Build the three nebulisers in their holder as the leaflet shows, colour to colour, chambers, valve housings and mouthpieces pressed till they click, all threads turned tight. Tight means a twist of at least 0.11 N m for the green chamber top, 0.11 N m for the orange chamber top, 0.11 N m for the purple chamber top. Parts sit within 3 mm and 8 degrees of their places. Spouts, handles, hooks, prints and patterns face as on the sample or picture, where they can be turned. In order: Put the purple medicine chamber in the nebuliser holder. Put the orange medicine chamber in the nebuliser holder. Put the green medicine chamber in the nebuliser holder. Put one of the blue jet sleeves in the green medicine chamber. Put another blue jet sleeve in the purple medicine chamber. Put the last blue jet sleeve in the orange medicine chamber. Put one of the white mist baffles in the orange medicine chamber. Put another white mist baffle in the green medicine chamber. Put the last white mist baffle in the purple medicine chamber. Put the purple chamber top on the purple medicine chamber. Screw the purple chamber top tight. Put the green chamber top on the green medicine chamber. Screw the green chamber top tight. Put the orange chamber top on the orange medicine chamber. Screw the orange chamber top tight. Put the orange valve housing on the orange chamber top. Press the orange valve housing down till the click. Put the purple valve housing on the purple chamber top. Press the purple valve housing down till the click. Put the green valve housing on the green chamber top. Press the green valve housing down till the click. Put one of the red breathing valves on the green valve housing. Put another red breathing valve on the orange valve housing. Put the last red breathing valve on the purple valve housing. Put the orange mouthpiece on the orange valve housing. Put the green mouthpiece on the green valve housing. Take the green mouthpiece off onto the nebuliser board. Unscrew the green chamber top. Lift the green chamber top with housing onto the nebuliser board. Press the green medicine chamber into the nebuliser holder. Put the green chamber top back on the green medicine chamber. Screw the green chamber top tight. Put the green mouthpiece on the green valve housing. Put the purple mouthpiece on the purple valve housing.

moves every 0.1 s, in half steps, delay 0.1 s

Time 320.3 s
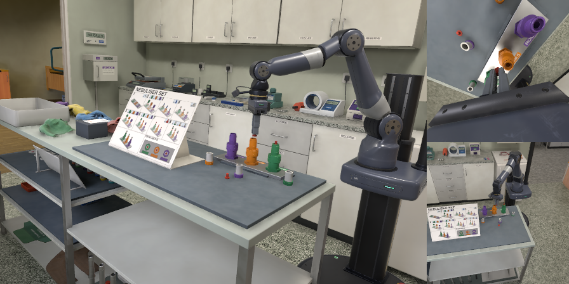C515 R540564555500600499490501599008e619477565

R500510514
hold
R502500500
hold
hold
hold
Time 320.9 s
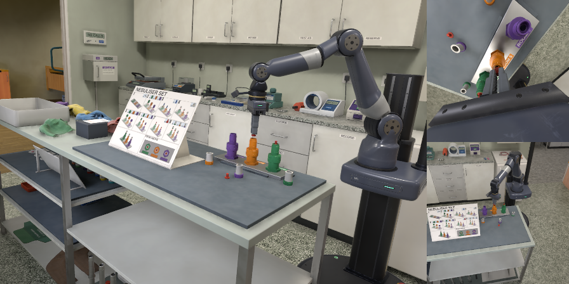C515 R540565559500600500490500599008e618477567

hold
R502500498
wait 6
R500506500
R500514500
R502518500
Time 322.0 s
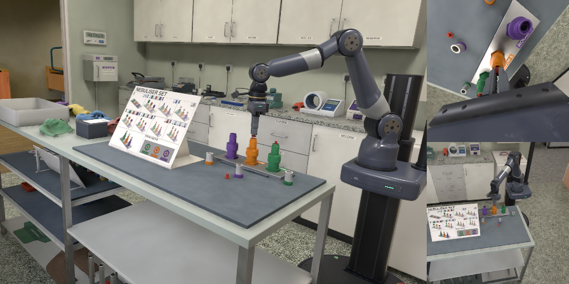C515 R540566559500600500490500599008e618477567

R502516500
hold
R500502500
hold
R502500500
R502500500498500500510
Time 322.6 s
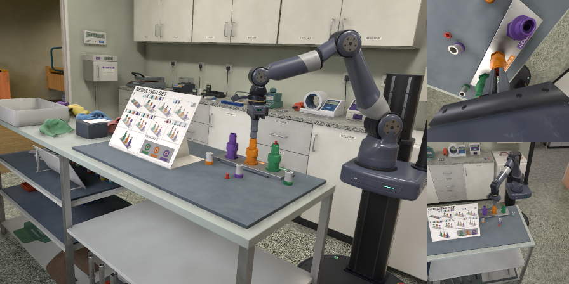C515 R540569559500600500490500599008e617478567

R502498502498500500509
R502498502
hold
hold
hold
R500484500
